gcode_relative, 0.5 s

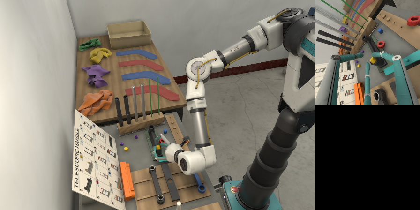R 553 -108 92, 37 -78 -51, -22 46 -86, 31, tips 0 -22 199, 19 11 200, -19 11 200. Base. Camera 610 594 951, -6 -76 -65, -100 10 -2

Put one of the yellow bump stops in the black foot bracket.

G91 G1 X0.0 Y-0.3 Z-4.2 A0.0 B-0.5 C0.0 S42.9
M100 (thumb) 0.0 -6.7 0.7
M100 (index) 4.8 3.0 0.1
M100 (middle) -5.0 3.2 -0.1
